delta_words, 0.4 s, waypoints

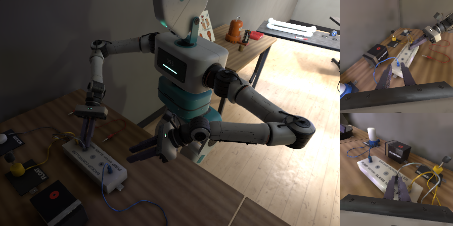R -310 685 600, -4 55 -83, -100 2 6, 12. L -90 584 475, -82 57 3, 4 0 100, 32. Base. Camera 762, 4 63 77, 100 -7 0

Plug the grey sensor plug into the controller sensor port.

R right 0 tipaway 0 open 17 L right 0 B500500500
